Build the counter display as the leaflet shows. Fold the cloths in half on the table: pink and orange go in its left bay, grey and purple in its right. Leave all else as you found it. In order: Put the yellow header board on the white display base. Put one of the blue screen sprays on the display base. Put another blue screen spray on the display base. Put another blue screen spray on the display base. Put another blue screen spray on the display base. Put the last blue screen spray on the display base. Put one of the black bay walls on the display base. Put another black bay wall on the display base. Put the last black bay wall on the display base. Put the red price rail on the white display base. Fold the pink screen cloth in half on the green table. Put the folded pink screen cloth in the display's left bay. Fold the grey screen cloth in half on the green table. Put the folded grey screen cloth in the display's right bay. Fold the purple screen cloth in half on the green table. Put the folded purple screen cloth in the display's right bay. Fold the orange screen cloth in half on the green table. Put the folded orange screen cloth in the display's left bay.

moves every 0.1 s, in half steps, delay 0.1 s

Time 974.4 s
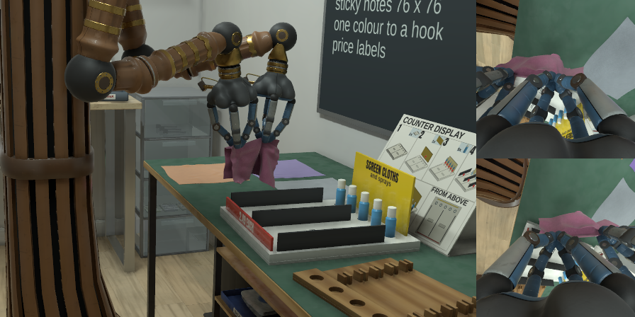C513 R503591687513598514599486508000t500490679i509500683m500509681r488502679e422542604 L522590711488598485491514599000t500508679i511501682m499491683r489498680e429544725

R493504510500470500500 L464504529500468500500
R493504510500468500500 L462506527500468500500
R495504508500468502500 L462506525500470500500
R495506508500468502500 L462504521500470502500
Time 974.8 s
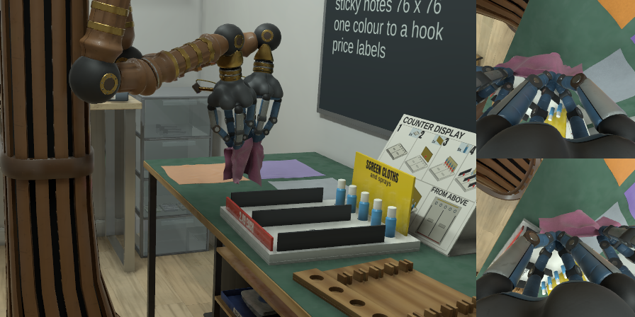C513 R501592690509598517594486531000t500490679i509500683m500509681r488502679e425542604 L515592718492598482467514593000t500508679i511501682m499491683r489498680e419545726

R495506508500470500500 L462504519500468502500
R496506506500470500500 L461506515502468500500
R496506506500468500500 L461508511502470500500
R496506504502468500500 L461508509500470500500
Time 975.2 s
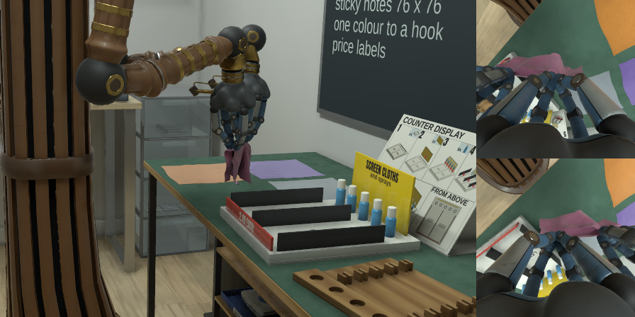C513 R501593692504598518584487553000t500490679i509500683m500509681r489501679e428543604 L507593722496598481445514582000t500508679i511501682m499491683r489498680e408546726

R498508504502470500500 L461506507500468500500
R496508502500470500500 L460508505500468500500
R494510502498468500500 L460510501500470500500
R494510502500470500500 L458510497500470500500
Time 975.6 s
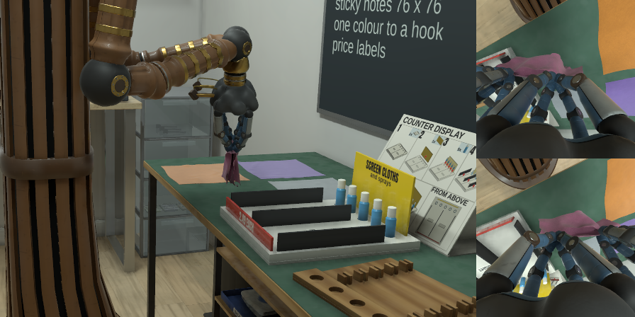C513 R500595693499598519568486572000t500490679i509500683m500509681r489501679e430544604 L499595724501598481427514567000t500508679i511501682m500491683r489498680e397545725

R494510500500472500500 L460510495500472500500e448490498
R492510499500476500500 L464510493500476500500
R492508499500480500500 L470510494500480500500
R494506498500484500500 L476506494500484500500
